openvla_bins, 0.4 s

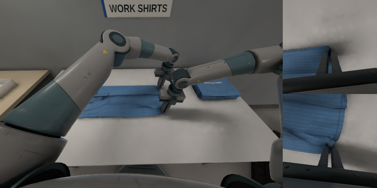R 141 105 603, -12 66 74, 99 6 11, 10. L 138 -51 738, -13 65 75, 99 6 11, 9. Base. Head 3 49. Camera 538, 0 -66 -75

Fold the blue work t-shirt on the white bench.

126 128 128 128 128 128 18 126 128 128 128 127 129 19 128 128 128 128 128
